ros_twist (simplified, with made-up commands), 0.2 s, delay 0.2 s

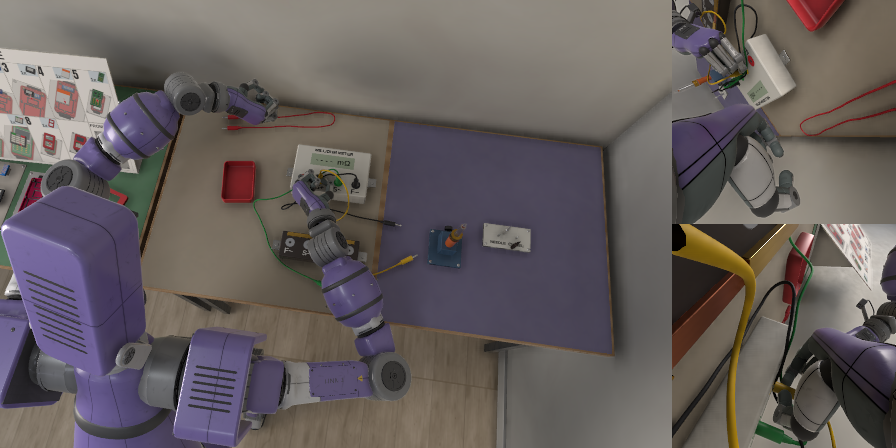R 589 -273 63, 91 -27 -33, 29 96 1, 0, tips 16 35 107, 18 55 109, 7 45 63, -10 43 56. L 745 -124 147, 86 -37 -35, 50 71 49, 10, tips 18 -29 107, 18 -65 108, 7 -43 74, -10 -40 66. Base. Camera 121 -371 1068, 33 4 -94, 14 -99 1

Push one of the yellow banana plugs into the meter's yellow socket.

right_twist: {linear: {x: 0.001, y: 0.001, z: 0.006}, angular: {x: 0.00, y: 0.00, z: 0.00}}
right_gripper: {position: 0.009}
right_thumb: {thumb_x: -0.004, thumb_y: -0.020, thumb_z: 0.002}
right_index: {index_x: -0.005, index_y: 0.022, index_z: -0.002}
right_middle: {middle_x: 0.000, middle_y: 0.000, middle_z: 0.000}
right_ring: {ring_x: 0.000, ring_y: 0.000, ring_z: 0.000}
left_twist: {linear: {x: 0.000, y: 0.000, z: 0.000}, angular: {x: 0.00, y: 0.00, z: 0.00}}
left_gripper: {position: 0.010}
left_thumb: {thumb_x: 0.000, thumb_y: 0.000, thumb_z: 0.000}
left_index: {index_x: 0.000, index_y: 0.000, index_z: 0.000}
left_middle: {middle_x: 0.000, middle_y: 0.000, middle_z: 0.000}
left_ring: {ring_x: 0.000, ring_y: 0.000, ring_z: 0.000}
cmd_vel: {linear: {x: 0.000, y: 0.000}, angular: {z: 0.00}}
